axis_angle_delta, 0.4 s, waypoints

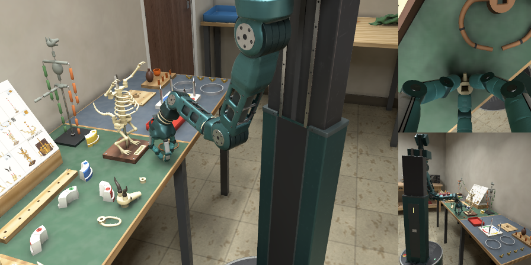R 107 -435 796, 0 0 -100, -64 77 0, 15, tips 0 -15 152, 14 8 153, -15 9 152. Base. Camera 760 601 1592, -54 -68 -50, -77 64 -4

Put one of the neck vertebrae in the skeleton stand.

position: 0.0 0.0 0.4; gripper: 0.0; thumb: 0.0 1.1 -0.5; index: -1.3 -0.8 -0.8; middle: 1.3 -0.7 -0.7
base: 0.0 0.0 0.0
